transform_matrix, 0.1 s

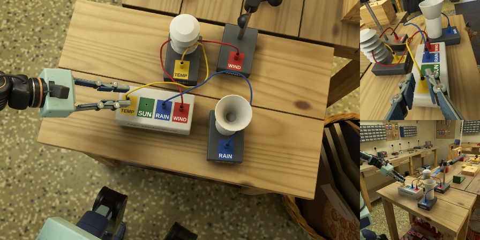R 416 160 108, 48 -70 -53, -82 -57 0, 24. Base. Camera 256 -83 1025, 19 10 -98, 46 -89 0
matrix: 0.303 -0.823 0.481 0.416 -0.440 -0.568 -0.695 0.160 0.845 -0.001 -0.534 0.108; gripper: 0.024
base: 0.000 0.000 0.000

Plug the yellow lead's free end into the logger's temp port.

matrix: 0.303 -0.823 0.481 0.411 -0.440 -0.569 -0.695 0.168 0.845 -0.001 -0.534 0.117
